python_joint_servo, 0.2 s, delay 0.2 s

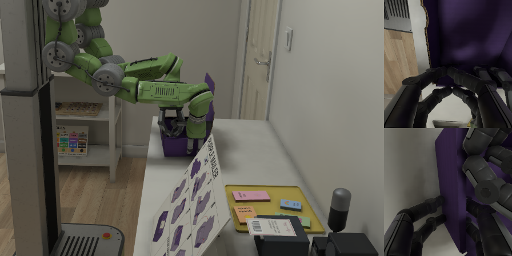R joints 2 -7 59 38 59 -113 -59, 514 -122 34, -3 38 -92, -8 92 38, 7, tips 18 -12 145, 18 11 146, -18 12 146, -18 -10 145. L joints -34 -8 44 72 53 -118 -96, 428 -108 86, 4 -30 -95, 99 13 0, 0, tips 18 5 146, 18 -8 146, -18 1 145, -18 15 145. Torso joints 740. Base. Camera 473 -1681 689, 2 94 -34, 100 0 5
right.servo_j([0.043, -0.115, 1.023, 0.663, 1.037, -1.978, -1.038])
right.gripper.move(0.007)
right.move_thumb(0.018, -0.012, 0.145)
right.move_index(0.018, 0.011, 0.146)
right.move_middle(-0.018, 0.012, 0.146)
right.move_ring(-0.018, -0.010, 0.145)
left.servo_j([-0.598, -0.135, 0.766, 1.259, 0.927, -2.061, -1.674])
left.gripper.move(0.000)
left.move_thumb(0.018, 0.005, 0.146)
left.move_index(0.018, -0.008, 0.146)
left.move_middle(-0.018, 0.001, 0.145)
left.move_ring(-0.018, 0.015, 0.145)
torso.move(0.740)
base.move(0.000, 0.000, 0.000)

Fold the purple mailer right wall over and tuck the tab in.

right.servo_j([0.044, -0.112, 1.015, 0.661, 1.035, -1.971, -1.046])
right.gripper.move(0.000)
right.move_thumb(0.018, -0.007, 0.143)
right.move_index(0.018, 0.003, 0.142)
right.move_middle(-0.018, 0.003, 0.142)
right.move_ring(-0.018, -0.001, 0.141)
left.move_thumb(0.018, 0.002, 0.145)
left.move_index(0.018, -0.005, 0.145)
left.move_middle(-0.018, 0.001, 0.144)
